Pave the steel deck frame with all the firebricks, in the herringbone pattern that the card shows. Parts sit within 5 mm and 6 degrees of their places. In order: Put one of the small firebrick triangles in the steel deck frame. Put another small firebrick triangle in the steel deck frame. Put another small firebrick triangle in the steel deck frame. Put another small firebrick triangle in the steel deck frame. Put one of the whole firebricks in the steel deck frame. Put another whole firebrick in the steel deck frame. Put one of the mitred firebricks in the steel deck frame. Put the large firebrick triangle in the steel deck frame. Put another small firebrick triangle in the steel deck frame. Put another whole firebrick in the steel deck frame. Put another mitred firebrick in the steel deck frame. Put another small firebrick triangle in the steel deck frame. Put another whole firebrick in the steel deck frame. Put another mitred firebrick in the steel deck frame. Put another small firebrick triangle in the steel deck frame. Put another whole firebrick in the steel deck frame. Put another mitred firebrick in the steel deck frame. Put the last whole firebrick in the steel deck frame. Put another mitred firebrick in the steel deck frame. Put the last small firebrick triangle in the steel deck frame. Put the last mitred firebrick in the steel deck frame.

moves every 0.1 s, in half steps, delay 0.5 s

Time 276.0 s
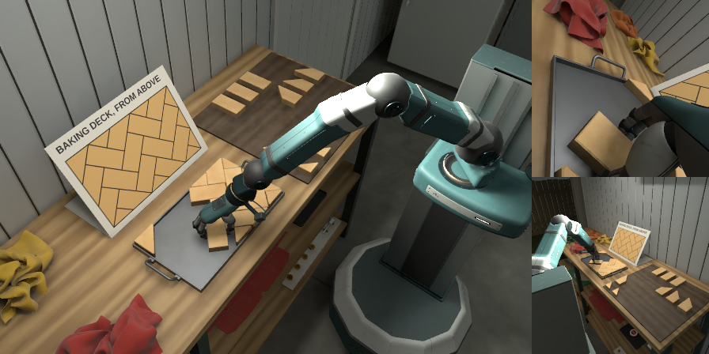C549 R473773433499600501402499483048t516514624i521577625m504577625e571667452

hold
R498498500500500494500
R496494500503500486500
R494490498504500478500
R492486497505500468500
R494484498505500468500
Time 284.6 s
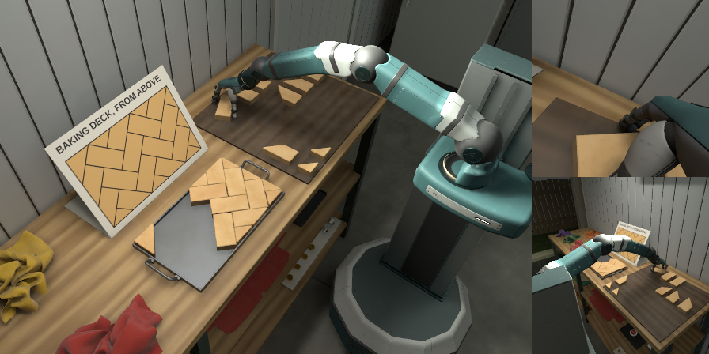C549 R474771561481597486434498575095t515492624i521602625m504602626e573686506

R498500498521470488500t500512500m500489500
R498500498527460484500t500511500i500490500m500488501
R498500496532454483500t500504500i500498500m500497500
R500502496532454481500t500511500i500492500m500495499
R500502496532454481500t500503500i500498500m500499500
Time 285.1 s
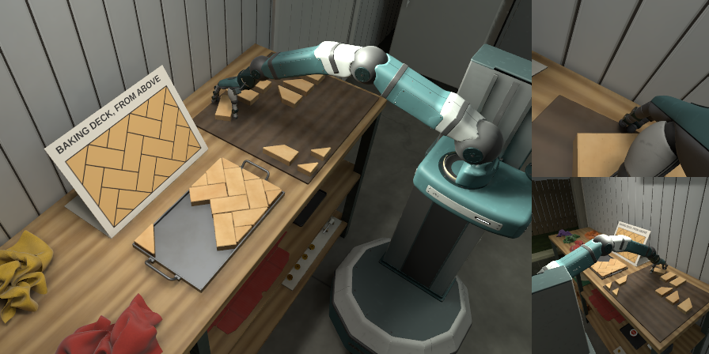C549 R474771561485598489431497572089t515495625i521598626m504599625e573687506

R500502498532456483500t500512500i500493500m500495500
R500500498525466488500t500497500i500501500m500499500
R500500498517476491500
R500500498508488495500t499494499
Rt500497500
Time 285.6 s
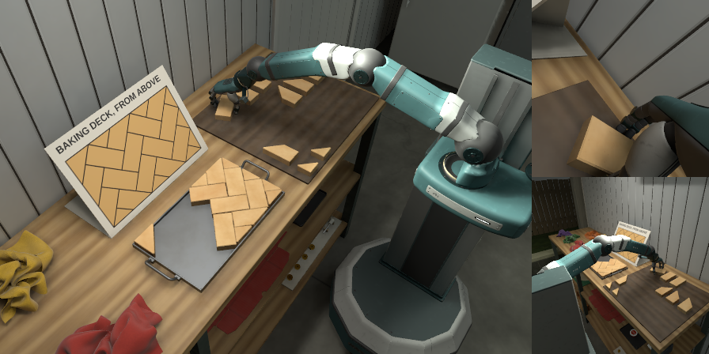C549 R474772561501599512408496539060t515510625i521585625m504587625e572688505

Rt500499500
R500500500500500500500
Rt500505500i500495500m500495500
hold
Ri500495500m500495500
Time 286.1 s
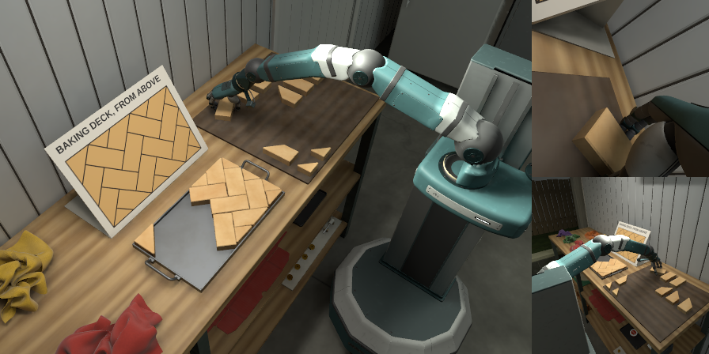C549 R474772562505596529401500516061t515509624i521585625m504585625e572688504

Rt500504500i500495500m500495500
Rt500504500i500495500m500495500
Rt500504500i500501500m500501500
Rt500508499i500495499m500499499
Rt501517498i500490499m500495499
R500498500t502523495i500484497m500491498
R500492500
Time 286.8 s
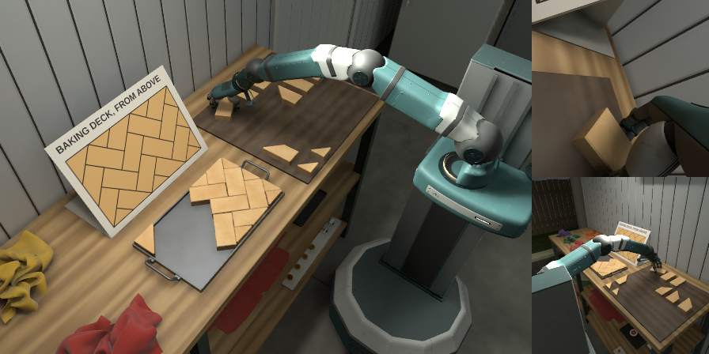C549 R474772562504596529401500516051t515513625i521579626m504579625e572688504

R500482500t501524495i499483497m500490498
R500466500
R500454498
R500450498
R500456500
R500474500
hold
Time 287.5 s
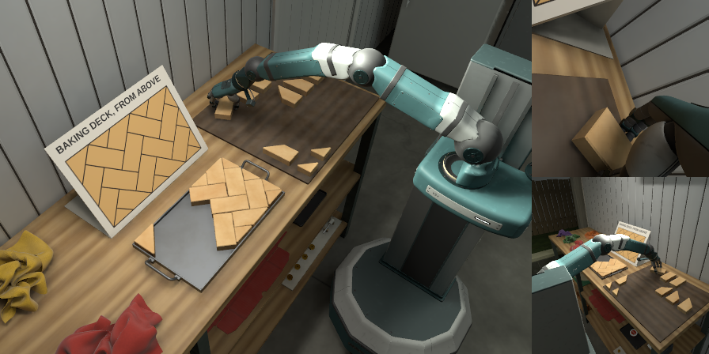C549 R474770562505596529401500516048t516515624i521578625m504578625e572687504

hold
R505498486500498500500
R510498471
R516496451500494500500
R522498434500492500500
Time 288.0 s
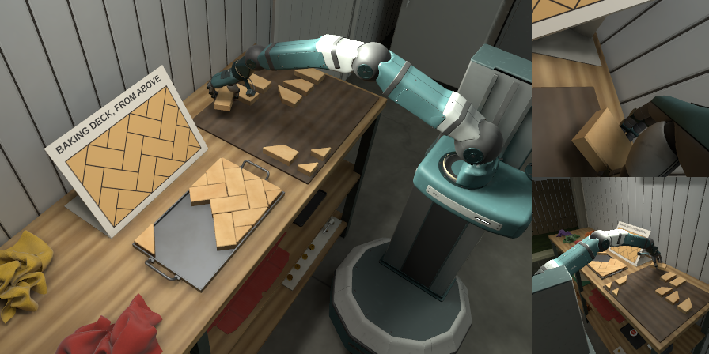C549 R474761561504596529401500516048t516515624i521577625m504578625e573682503

R529498414500490500500
R535498399500488498500
R537498391500486498500
R538500385500486498500
R536500381498484500500
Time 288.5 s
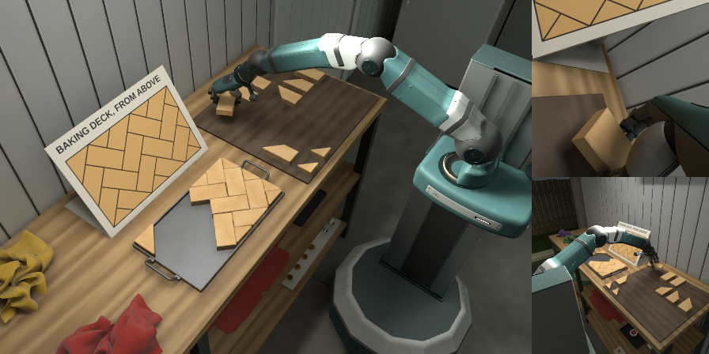C549 R477761554504596529401500513047t516515624i520577625m504578625e575676500

R536500381498484500500
R536500385500482498500
R535500391500482498500
R530500404498486498500
R523500420498488498500
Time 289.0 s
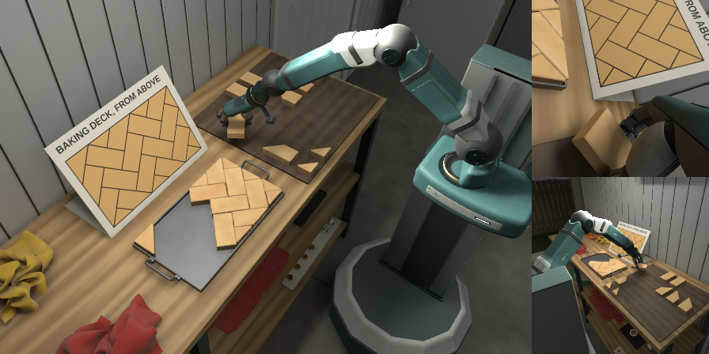C549 R486761526500595530400500501047t516515624i520577625m504578625e580660488

R515500441500490500500
R511500461500494500500
R506498478
hold
hold
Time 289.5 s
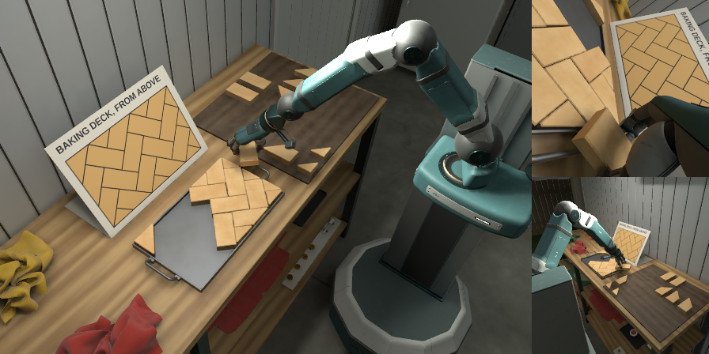C549 R494761498496595530401500486047t516515624i520577625m504578625e586650476

hold
R500498498500500500500t500524495i500484497m501492498
hold
R500498498
hold
hold
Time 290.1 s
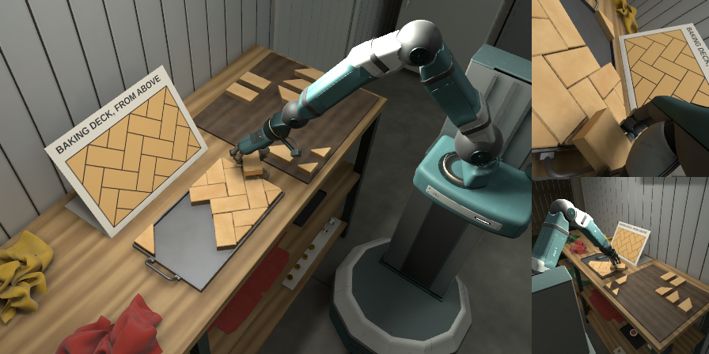C549 R496762491495595529402500482047t516515624i520577625m504578625e588648473

hold
B503500500
B512500500
B525500499
B538500497
B549500496
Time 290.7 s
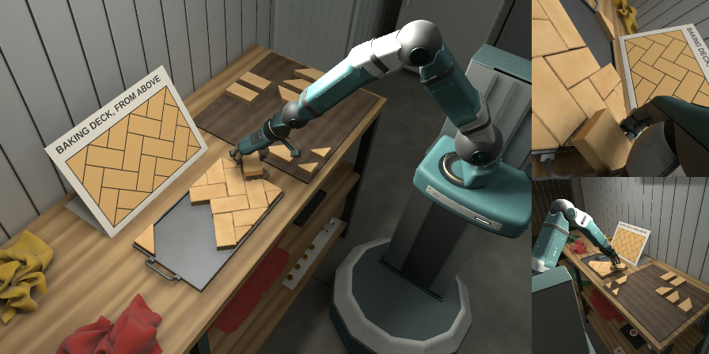C549 R496762491495596529402500482048t515515624i521577625m505578625e588648473

B557499496
B561499497
B563499499
B562500501
B558500501
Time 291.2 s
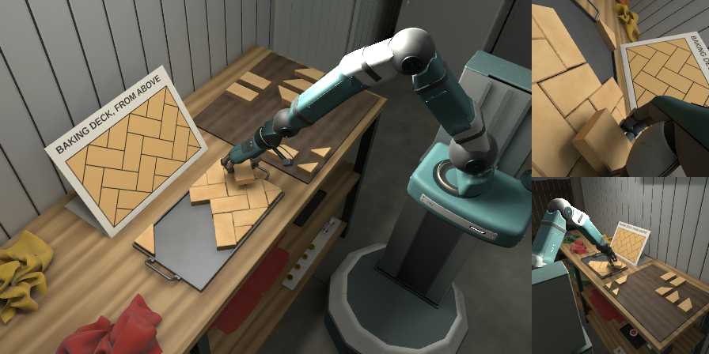C549 R488762480494596529402500481048t515515624i521577625m505578625e582648465

B550500500
B540499499
B528499500
B515500501
hold
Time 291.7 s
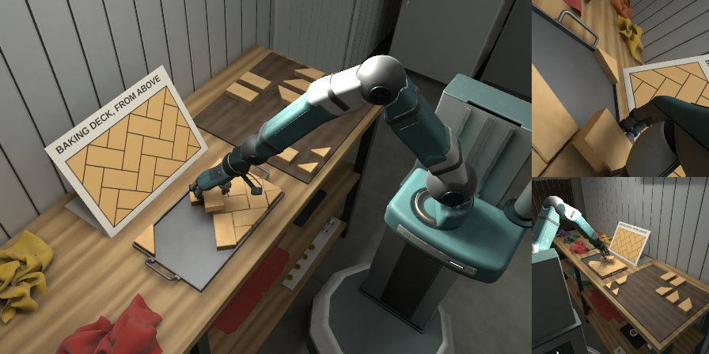C549 R468762455494596529402500481048t515515624i521577625m505578625e562648440

hold
hold
Rt502524495
hold
hold
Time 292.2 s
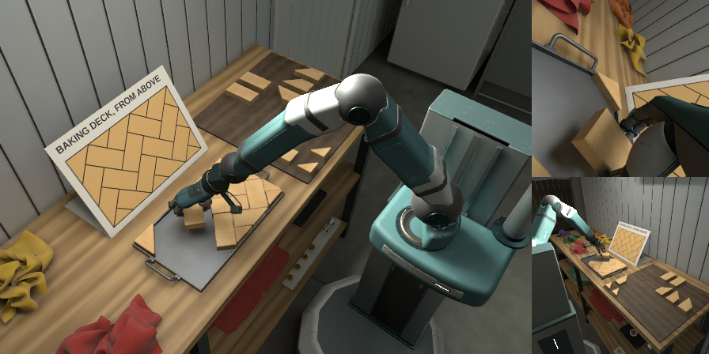C549 R457762444495595529402500482048t515515624i521577625m505578625e550648426

R502512500498502502500
R502526500
R502530502498502500500
R500530502
R500528500
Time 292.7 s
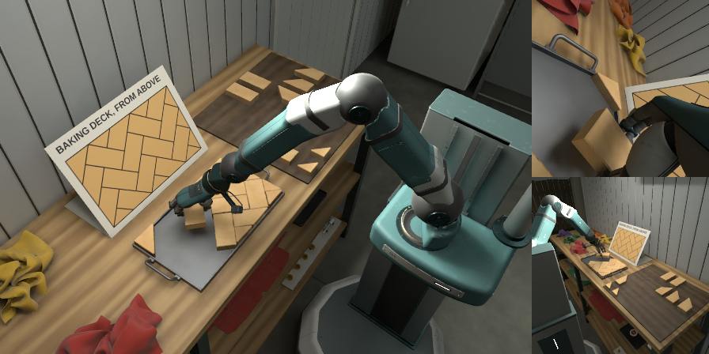C549 R458762444495596529402500482048t515515624i521577625m505578625e550648426

R500526500
R500520500
R502514500
hold
R500500500
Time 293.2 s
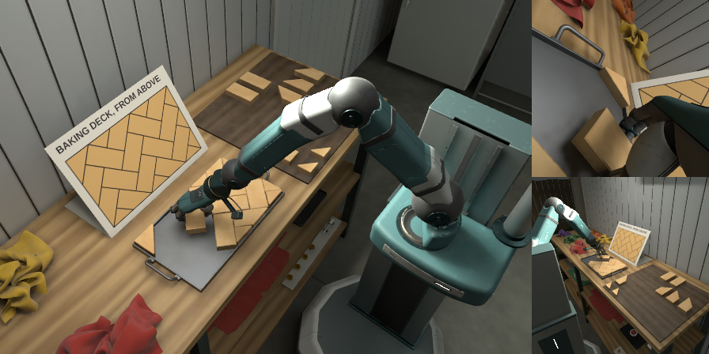C549 R458769444495596528401499483048t515515624i521577625m505578625e546651426

hold
hold
hold
hold
hold
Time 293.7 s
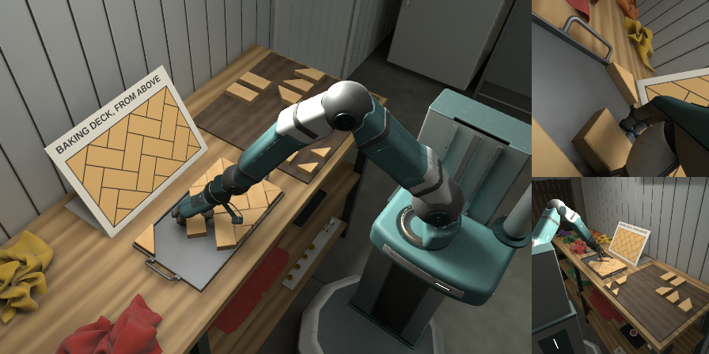C549 R458773444495596528401499483048t515515624i521577625m505578625e544654427

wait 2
R500500502t501512498i500492499m500496499
Rt501500500i500499500m500499500
Rt500498500i500502500m500502500
Rt500496500i500504500m500504500
Ri500504500m500505500
Ri500503500m500503500
Rm500501500
hold
R500498500498500496500
R498494500497502488500
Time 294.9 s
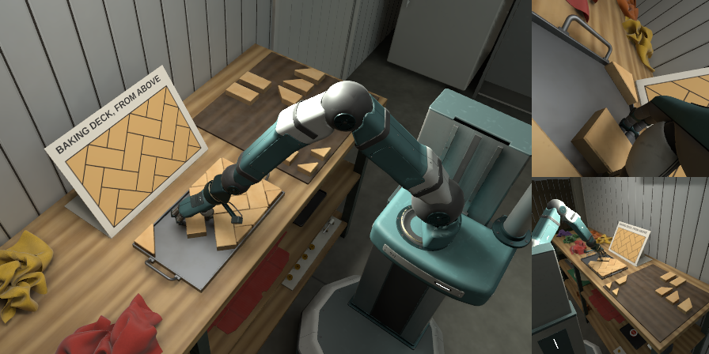C549 R458773444495596528401499483054t515512624i521580625m505581625e544654427

R494490500494502479500
R492486501491504469500
R494484500491504465500
R498488496492504471500
R504492494495502484500
R514496499499502494500
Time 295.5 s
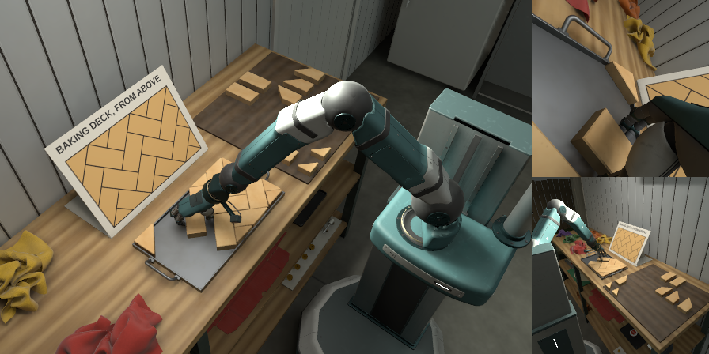C549 R458773444499596527401503484058t515510624i521583625m505583625e544654427

R520498504
R522500506500502500500m499500500
R520500504
R516500503
R510500503
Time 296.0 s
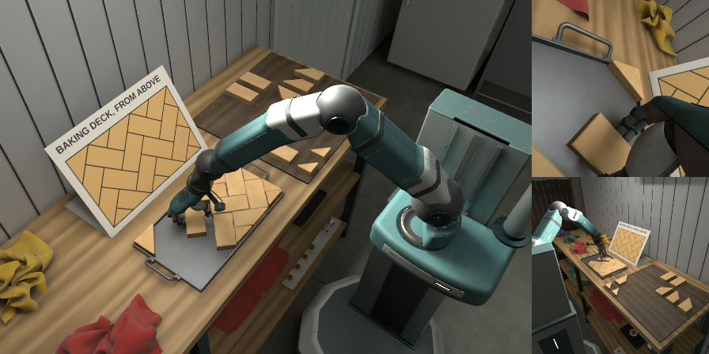C549 R458770443523595520404526486058t516510624i521583625m505583625e541657427

hold
R500492500i499499500m500499501
R496480500
R495468508500502500500
R494460520500504500500
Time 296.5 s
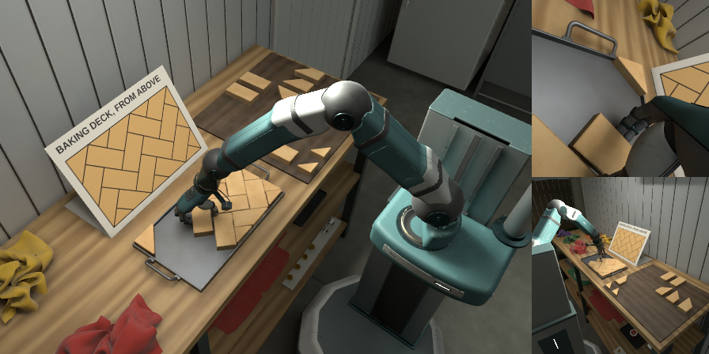C549 R463769444523595520404526487058t515510624i521583625m504584625e543654428

R493462532500506500500i501500500m500500499
R493472538500508500500
R493486532
R497494518
hold
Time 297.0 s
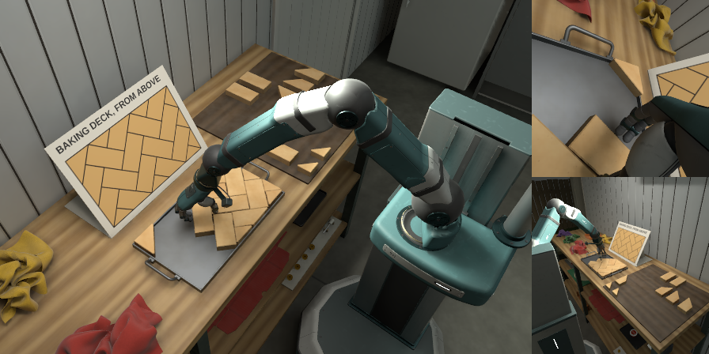C549 R463766445524595520404526488058t515510624i520583625m504583626e545652428

hold
hold
B499500500
B495500500
B489500501
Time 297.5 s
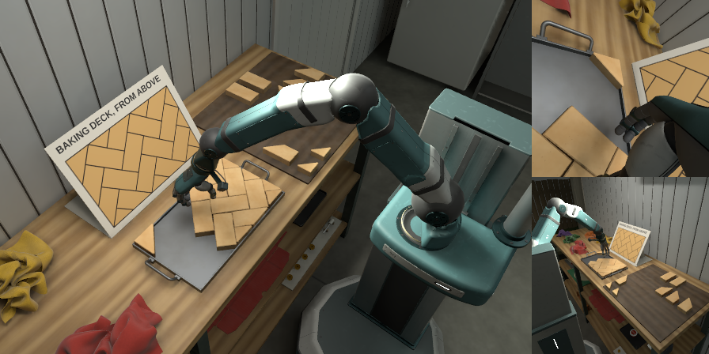C549 R461760452525595518404526492058t515510624i521583625m504583625e547652430

B483500502
B477500503
B471500504
B465500505
B461500506
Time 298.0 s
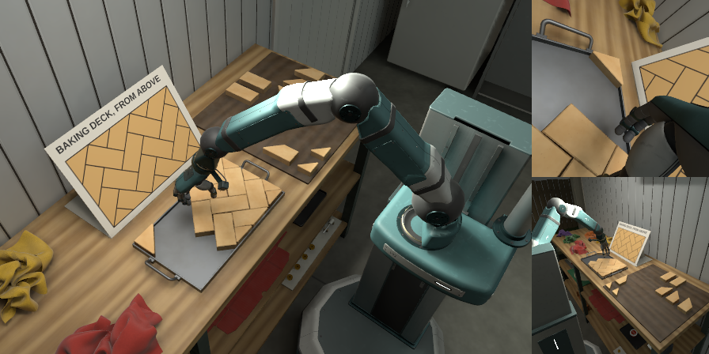C549 R462759453525595519404526492058t515510624i521583625m504583625e547652431

B456500506
B451500506
B446500506
B442499507
B438499508
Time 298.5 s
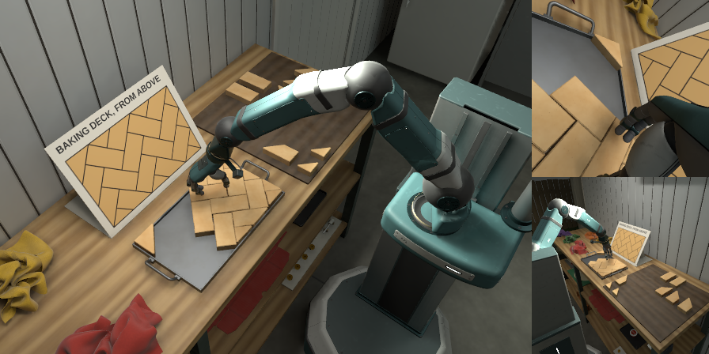C549 R471759463524595519404526491058t515510624i521583625m504583625e555652441

B436499506
B433500506
B431500507
B428499509
B427499510
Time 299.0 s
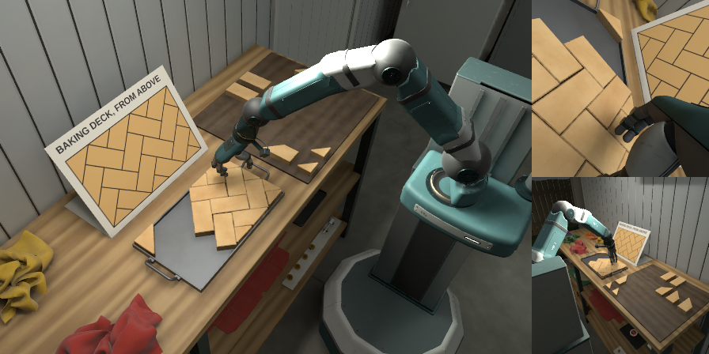C549 R488759481524595520404526488058t515510624i521583625m504583625e572652460

B425499508
B425500507
B425499507
B425499509
B426499508
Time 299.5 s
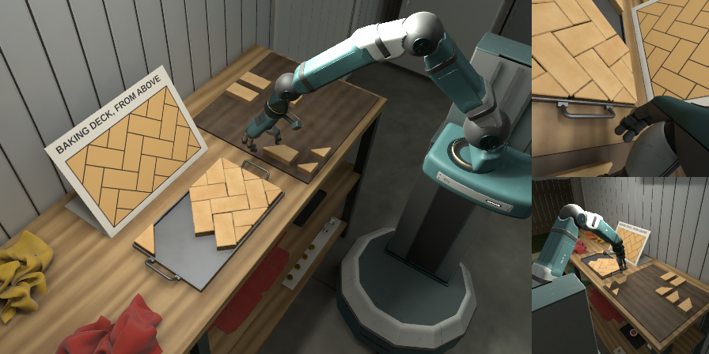C549 R509759507523595520405526485058t515510624i521583625m504583625e594652488

B428500507
B430500507
B432499508
B435499509
B438500506
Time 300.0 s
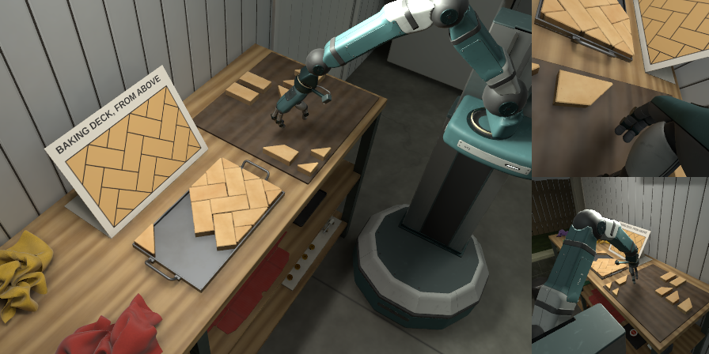C549 R532759535523595521405526483058t515510624i521583625m504583625e617652518

B442500505
B445500507
B450500507
B454500505
B459500505
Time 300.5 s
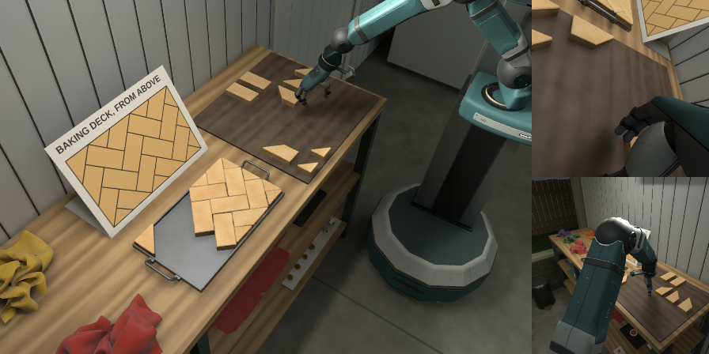C549 R552759562522595522406526480058t515510624i521583625m504583625e637652548

B464500505
B470500504
B476500503
B482500502
B487500501
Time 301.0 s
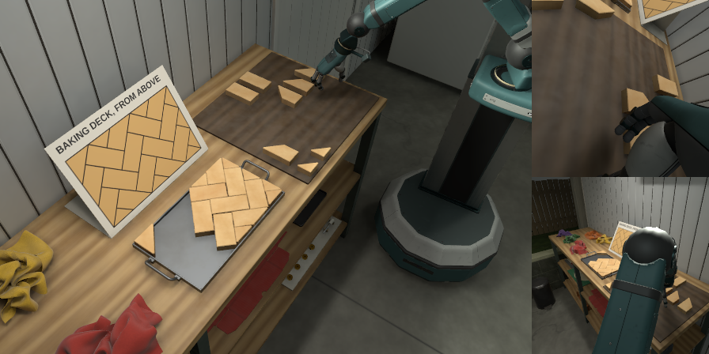C549 R566759582521595522406526478058t515510624i521583625m504583625e652652571

B493500501
hold
hold
hold
hold
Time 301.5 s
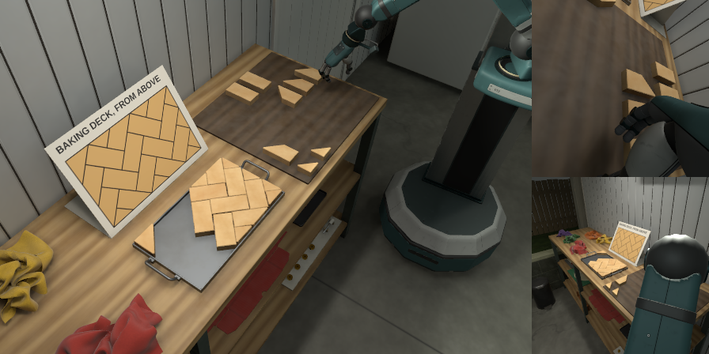C549 R573759592521595522406526477058t515510624i521583625m504583625e660652583

R488500495502496504500t500498500i500503500m500503500
R473500488503490508500
R455498480507484513500
R440498475509478517500
R424500468512474523500
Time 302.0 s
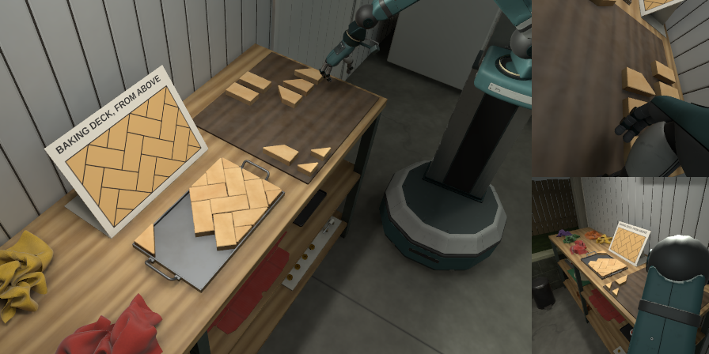C549 R573759593521595522406526477058t515510624i521583625m504583625e661652585

R415500463514472527500
R411500460516472529500
R411500462516472529500
R417500465516476527500
R426500468514480525500
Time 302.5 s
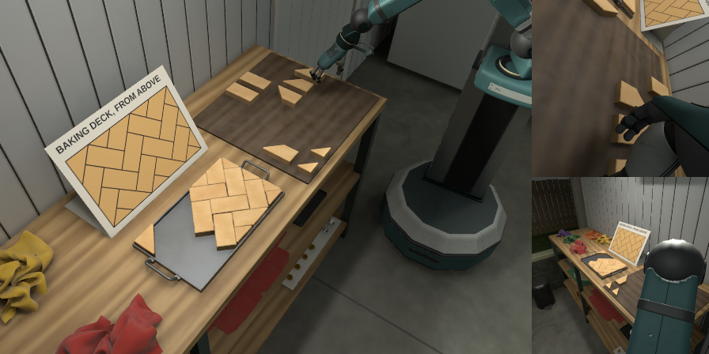C549 R561759589507595530408518465062t515508624i521585625m504586625e658655583

R446500475510484519500
R463500483507490515500
R481500490
R494500496
hold
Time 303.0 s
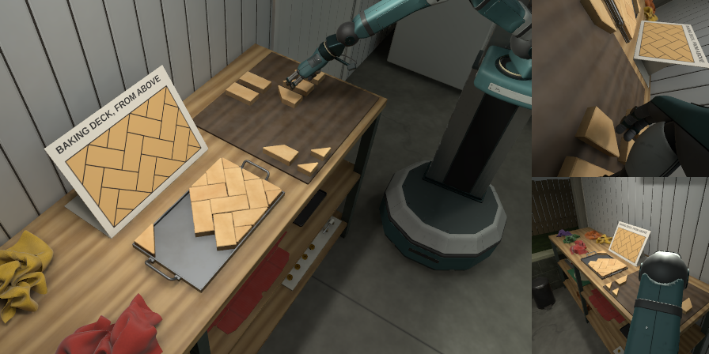C549 R537759580477588541416503445062t515508624i521585625m504586625e649665579

hold
hold
hold
hold
R500500498
hold
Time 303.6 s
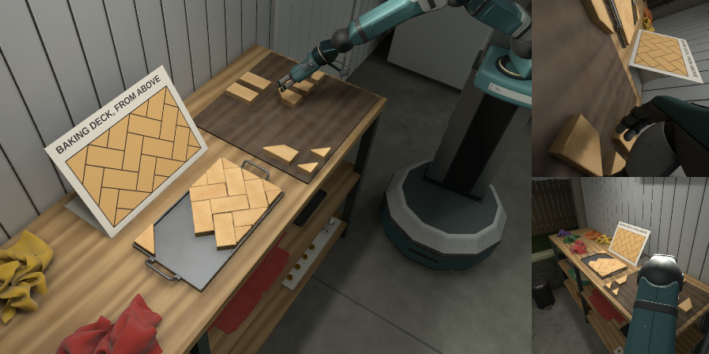C549 R530759577467584543420499440062t515508624i521585625m504586625e646670577

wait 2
R511512489502496500500
R518526477
R516536477500496500500
R511542485
R505542492500498500500
R500538498500500500500
R498526500492508495500
R494510500483516489500
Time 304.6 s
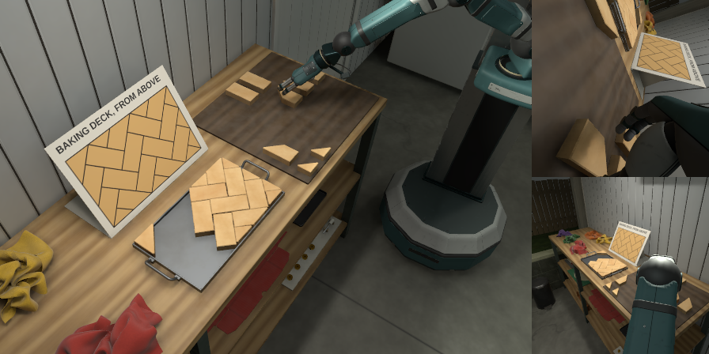C549 R532761575466584542421499439062t515508624i521585625m504586625e646670576

R492502497475526482500
R488498495468536479500
R485498493463542481500
R483496493465544485500
R486498495467542491500
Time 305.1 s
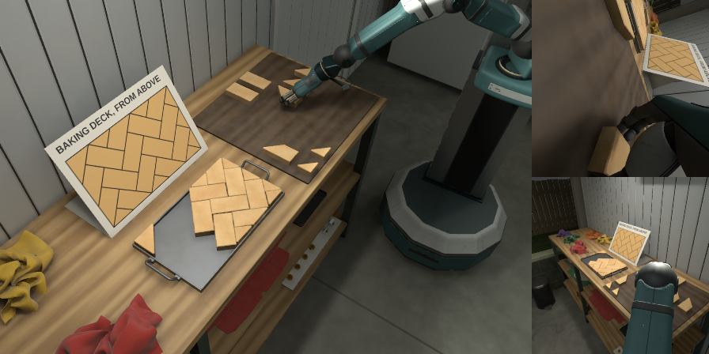C549 R533771573467585541420499440062t515508624i521585625m504586625e644675575

R490498499472538496500
R494498501478528496500
R496500502484522499500
R496500502486518501500
R498500504488516499500m501499501
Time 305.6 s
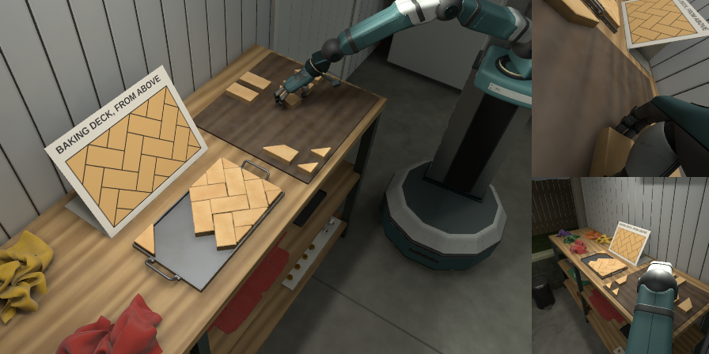C549 R531772571493598520405499469063t515507624i521585625m504586625e640682576

R498500502498502500500t500502501
R500500500510488501500
R500500498516480501500
R500500496514480501500m499500499
R500500498510488501500
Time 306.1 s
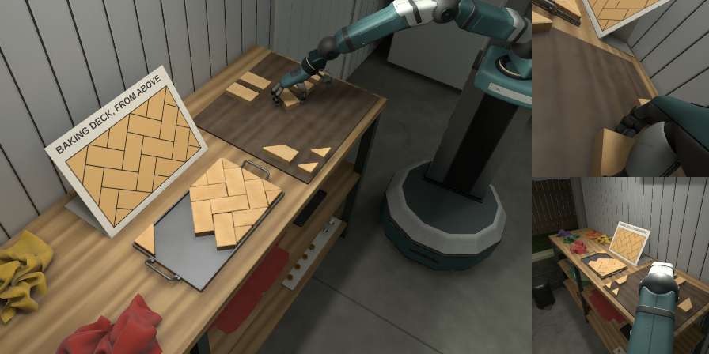C549 R529772570498600502400498495064t515507624i521585625m504586625e639684577

Rt500500499
hold
R500500500500500500500
Rt500501500i500499500
R500500500504494500500t500501500m500499500
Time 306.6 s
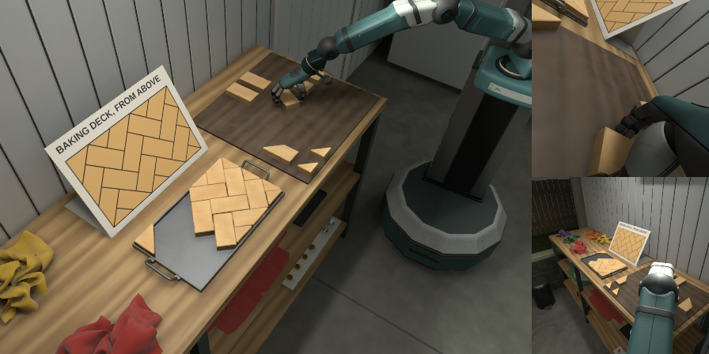C549 R529772570498600508401499486062t515508625i521585625m505585626e639684576

R500500502510488503500
R500502502516480505500
R502502504521474508500
R502502504523470508500
R500502506523472508500
R500500504520478506500
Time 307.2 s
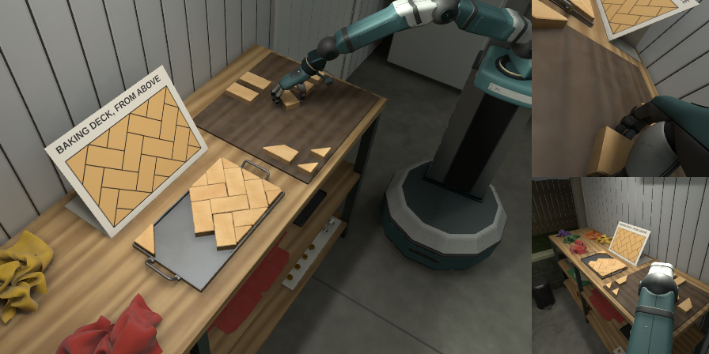C549 R529772570497599511402499483062t515509624i521585625m504586625e639684576

R500500504514484505500
hold
hold
hold
Rt500505500i500495500m500495500
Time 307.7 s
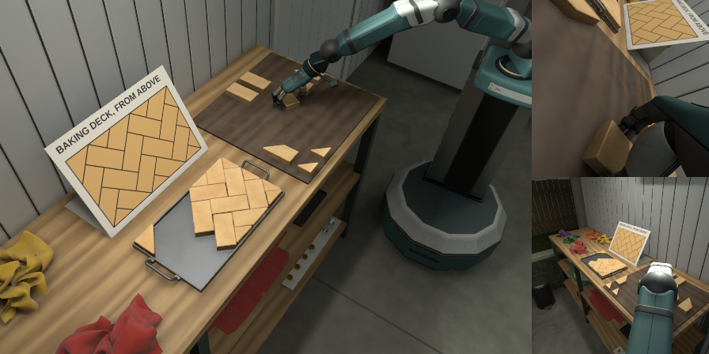C549 R528772572486595527408498460061t515509624i521585625m504585625e640683576

hold
Rt500505500i500495500m500495500
Rt500504500i500495500m500495500
Rt500499500i500495500m500495500
Rt500503500i500498500m500499500
Rt501511499i499495499m500498499
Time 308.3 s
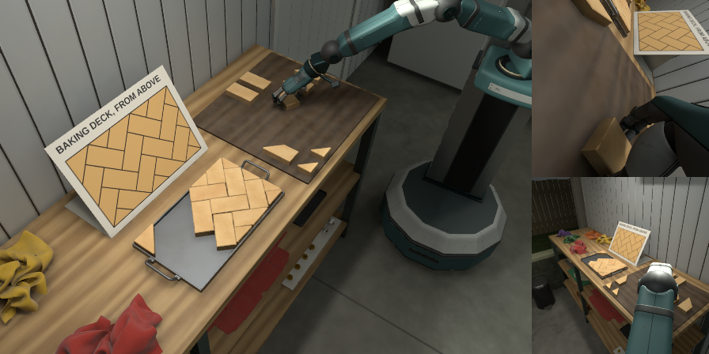C549 R528772573482593532411499454059t515510624i521584625m504584625e640682576

Rt501520497i499491498m500497499
Rt501520497i499490498m500495499
R500492498t501520497i500488498m500493499
R500482498i500487498
R500468500t501519497
R500456500
R500450500
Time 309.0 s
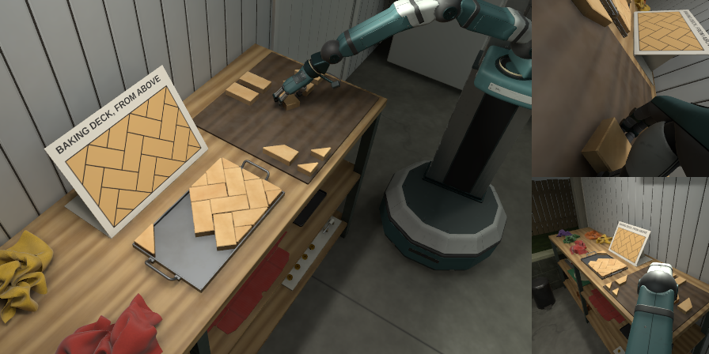C549 R528772573483593532411499454049t515515624i521578625m504579625e640682576

R502458500
R502474500
hold
R500498500
hold
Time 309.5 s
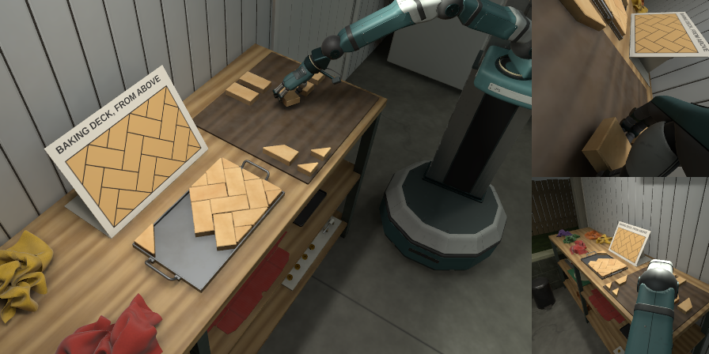C549 R528766573482593531411499454048t515515624i521578625m504579625e641679576

R500498504
R505498516500502500500
R509498531500504500500
R516498553502506500500
R520498574502510500500
R526500596502514500500
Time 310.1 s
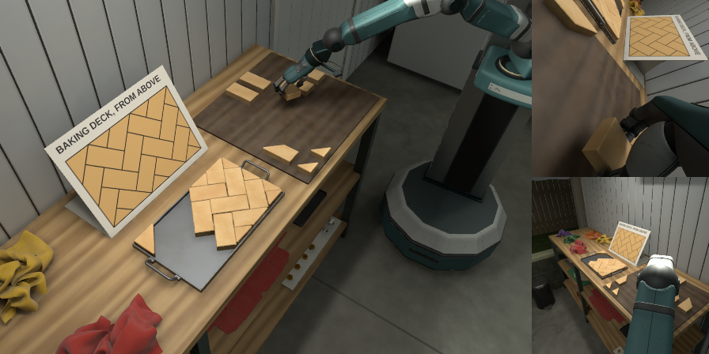C549 R528761573482593531411499454048t515515624i521578625m504579625e643676576

R533500613502516500500
R534500619502516500500
R534498619502516500500
R529500607502514500500
R525500588502512500500
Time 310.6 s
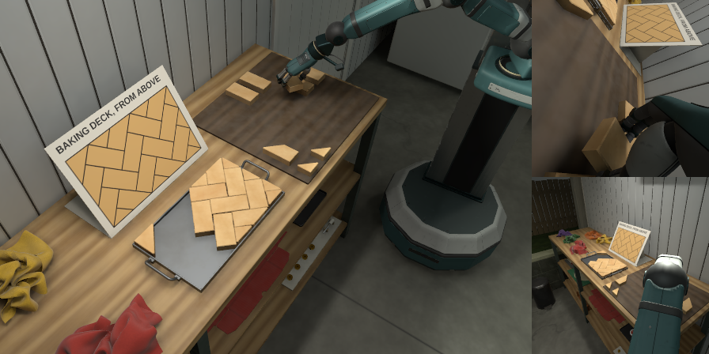C549 R532761586484593533409499459048t515515624i521578625m504579625e644673580

R519500566502510500500
R512498545
R508498523
R503498508500502500500
hold
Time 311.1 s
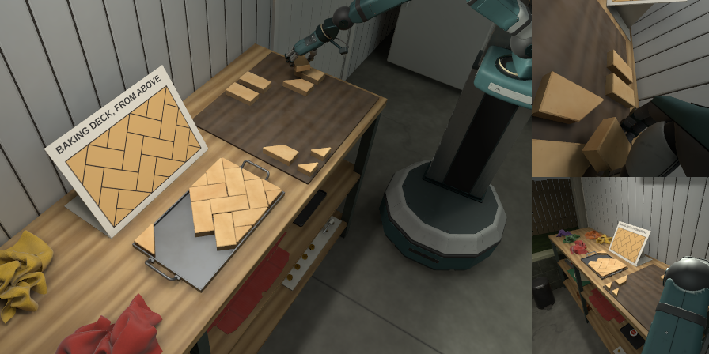C549 R541761615489592537404499473048t515515624i521578625m504578625e649668592

hold
hold
B503500500
B507500501
B513500501
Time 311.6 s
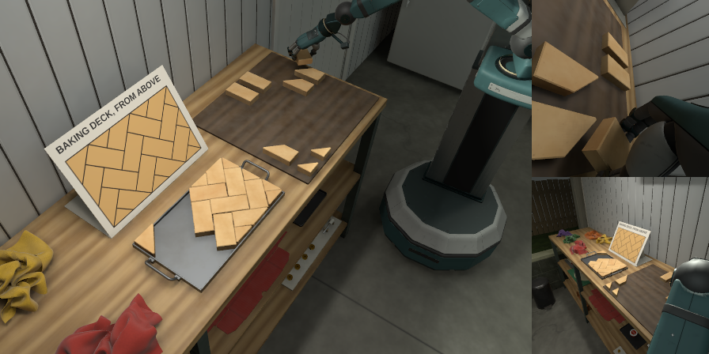C549 R543761623490592537403499477048t515515624i521578625m504578625e650667595

B519500501
B525500500
R500500500 B530500500
B535500501
B539500501
B544500501
